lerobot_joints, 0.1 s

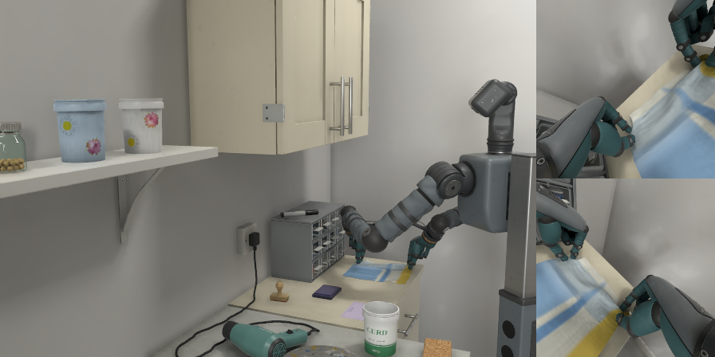R joints 60 2 -105 104 18 -97 133, 359 101 14, 12 26 -96, 94 -34 3, 0, tips 16 34 124, 17 55 126, 6 44 67, -10 41 60, -22 40 54. L joints 22 41 -17 88 65 -66 -43, 480 240 16, 8 4 -100, -65 76 -2, 0, tips 16 -35 125, 17 -54 126, 6 -44 67, -10 -42 59, -22 -40 53. Torso joints 731. Camera -1284 1166 621, 94 -30 -15, -31 -95 -1
{"right_j1.pos": 60.5, "right_j2.pos": 1.8, "right_j3.pos": -104.8, "right_j4.pos": 104.0, "right_j5.pos": 17.9, "right_j6.pos": -96.7, "right_j7.pos": 132.9, "right_grip.pos": 0, "right_thumb_x.pos": 16.4, "right_thumb_y.pos": 34.5, "right_thumb_z.pos": 123.7, "right_index_x.pos": 16.5, "right_index_y.pos": 54.9, "right_index_z.pos": 125.5, "right_middle_x.pos": 6.2, "right_middle_y.pos": 44.0, "right_middle_z.pos": 66.9, "right_ring_x.pos": -10.1, "right_ring_y.pos": 41.2, "right_ring_z.pos": 59.7, "right_little_x.pos": -21.7, "right_little_y.pos": 40.3, "right_little_z.pos": 53.8, "left_j1.pos": 21.7, "left_j2.pos": 41.0, "left_j3.pos": -17.0, "left_j4.pos": 88.0, "left_j5.pos": 65.4, "left_j6.pos": -65.9, "left_j7.pos": -42.8, "left_grip.pos": 0, "left_thumb_x.pos": 16.2, "left_thumb_y.pos": -35.2, "left_thumb_z.pos": 124.5, "left_index_x.pos": 16.6, "left_index_y.pos": -54.2, "left_index_z.pos": 126.3, "left_middle_x.pos": 6.4, "left_middle_y.pos": -44.0, "left_middle_z.pos": 66.8, "left_ring_x.pos": -10.0, "left_ring_y.pos": -41.8, "left_ring_z.pos": 58.8, "left_little_x.pos": -21.7, "left_little_y.pos": -40.4, "left_little_z.pos": 53.5, "t1.pos": 731.0}

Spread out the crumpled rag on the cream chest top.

{"right_j1.pos": 60.6, "right_j2.pos": 2.3, "right_j3.pos": -104.9, "right_j4.pos": 103.9, "right_j5.pos": 17.9, "right_j6.pos": -96.5, "right_j7.pos": 132.7, "right_grip.pos": 32, "right_thumb_x.pos": 14.9, "right_thumb_y.pos": 13.1, "right_thumb_z.pos": 123.9, "right_index_x.pos": 15.0, "right_index_y.pos": 79.8, "right_index_z.pos": 124.2, "right_middle_x.pos": 6.2, "right_middle_y.pos": 42.6, "right_middle_z.pos": 72.8, "right_ring_x.pos": -10.1, "right_ring_y.pos": 40.4, "right_ring_z.pos": 65.5, "right_little_x.pos": -21.1, "right_little_y.pos": 38.9, "right_little_z.pos": 57.7, "left_j1.pos": 22.2, "left_j2.pos": 40.3, "left_j3.pos": -17.4, "left_j4.pos": 86.8, "left_j5.pos": 65.3, "left_j6.pos": -65.7, "left_j7.pos": -43.4, "left_grip.pos": 32, "left_thumb_x.pos": 15.0, "left_thumb_y.pos": -12.7, "left_thumb_z.pos": 123.7, "left_index_x.pos": 15.0, "left_index_y.pos": -77.9, "left_index_z.pos": 124.9, "left_middle_x.pos": 6.4, "left_middle_y.pos": -43.4, "left_middle_z.pos": 73.9, "left_ring_x.pos": -10.1, "left_ring_y.pos": -39.9, "left_ring_z.pos": 64.5, "left_little_x.pos": -21.0, "left_little_y.pos": -39.0, "left_little_z.pos": 59.2, "t1.pos": 730.5}
